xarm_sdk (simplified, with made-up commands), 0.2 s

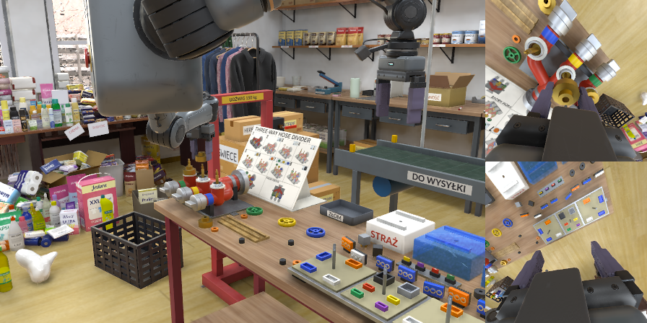R 529 -78 453, 0 0 -100, 0 -100 0, 94. L 287 713 201, 0 1 -100, -76 65 0, 49. Base. Camera -109 -877 606, 32 91 -25, 94 -34 -2
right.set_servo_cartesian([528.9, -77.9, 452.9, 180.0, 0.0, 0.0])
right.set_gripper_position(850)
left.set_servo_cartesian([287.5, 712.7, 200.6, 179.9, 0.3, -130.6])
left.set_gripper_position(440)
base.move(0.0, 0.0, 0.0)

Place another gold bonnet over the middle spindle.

right.set_servo_cartesian([529.1, -77.6, 452.9, 180.0, 0.0, 0.0])
left.set_servo_cartesian([288.4, 713.4, 185.8, 179.9, 0.0, -130.3])
left.set_gripper_position(349)
base.move(0.0, -0.2, 0.0)
